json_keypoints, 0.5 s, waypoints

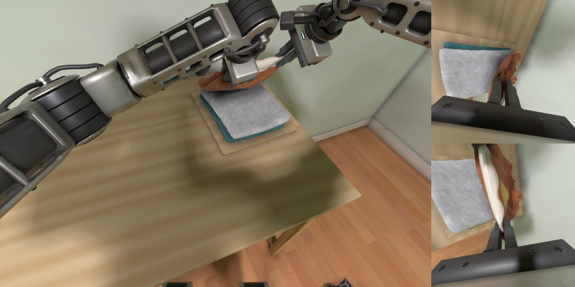R 618 -167 970, 48 33 -82, 76 32 57, 8. L 560 -29 969, 57 11 -82, 75 33 57, 9. Base. Head 0 52. Camera 115 0 1262, 62 0 -79, 0 -100 0
{"right": {"points": [561.3, -206.7, 1068.0, 607.9, -171.5, 962.3, 628.8, -162.6, 978.1]}, "left": {"points": [491.5, -42.2, 1067.3, 570.5, -24.4, 977.6, 548.8, -33.8, 961.2]}, "base": [0.0, 0.0, 0.000], "head": [-0.001, 0.906]}

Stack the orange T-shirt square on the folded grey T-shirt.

{"right": {"points": [528.1, -220.9, 1022.4, 562.8, -190.2, 910.9, 583.9, -181.2, 923.0]}, "left": {"points": [458.3, -56.7, 1021.7, 524.8, -44.2, 921.8, 504.6, -52.9, 910.3]}, "base": [-0.2, 0.0, 0.000]}
